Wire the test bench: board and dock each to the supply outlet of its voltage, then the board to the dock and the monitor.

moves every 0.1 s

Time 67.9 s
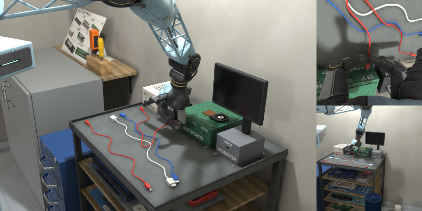C524 R509659561483596522442472577000t500487658i530626655m500507660r470626656e479518469

R502499500
R504499501
R505500503
R504500504
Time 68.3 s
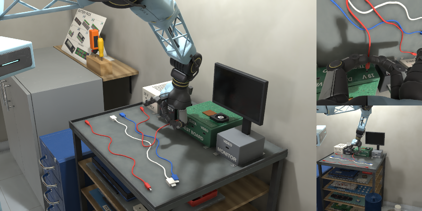C524 R511659561483596522442472577000t500487658i530626655m500507660r470626656e479518469

R504500503
R504500502499501500500
R504500503
R505499504500500500500
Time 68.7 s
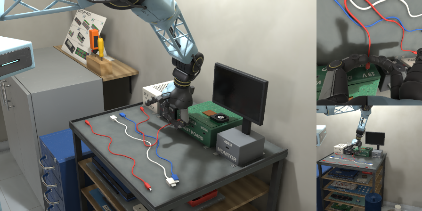C524 R512659562483596521443473577000t500487658i530626655m500507660r470626656e479519471

R507499504
R508498504
R509498506
R510498506
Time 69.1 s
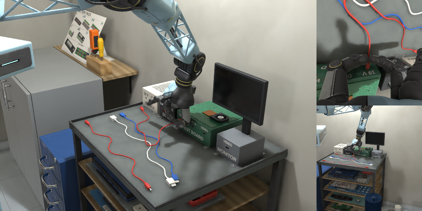C524 R514659564482596521443473577000t500487658i530626655m500507660r470626656e479521472

R508498505
R509498506
hold
hold
R507499505
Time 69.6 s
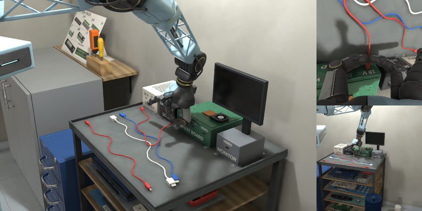C524 R514659564482596521443473577000t500487658i530626655m500507660r470626656e479521472

R506499504
R504499502
R501499501
R500499500
